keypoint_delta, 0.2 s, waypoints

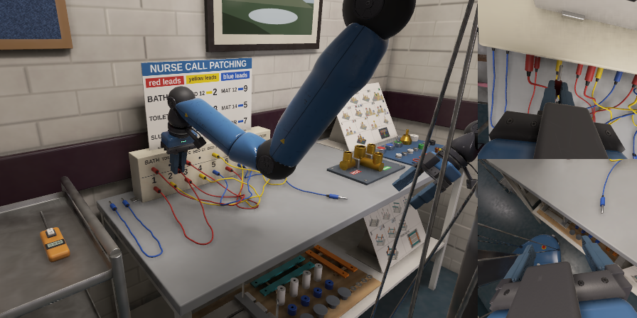R 444 387 789, -68 73 4, 5 0 100, 94. L -188 377 944, -14 97 19, 79 0 61, 13. Base. Camera 1269, 0 35 94, 100 0 0

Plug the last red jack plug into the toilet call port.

R500500500 L496499506490501492509501507 B500500500
